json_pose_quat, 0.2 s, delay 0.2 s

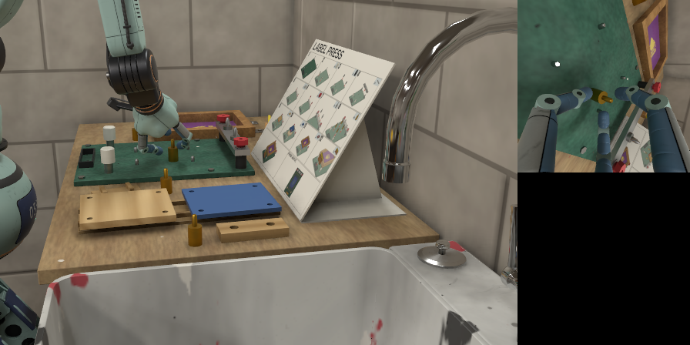R 340 83 60, 26 67 -70, 80 25 54, 37, tips 0 -27 147, 23 13 147, -23 13 146. Base. Camera 266 -1184 391, 20 93 -30, 98 -21 1
{"arm": {"position": [0.340, 0.083, 0.060], "rotation": [0.066, -0.477, -0.788, -0.385], "gripper": 0.037, "thumb": [0.000, -0.027, 0.147], "index": [0.023, 0.013, 0.147], "middle": [-0.023, 0.013, 0.146]}, "base": [0.000, 0.000, 0.000]}

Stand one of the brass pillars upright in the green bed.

{"arm": {"position": [0.345, 0.089, 0.071], "rotation": [0.040, -0.537, -0.823, -0.182]}}
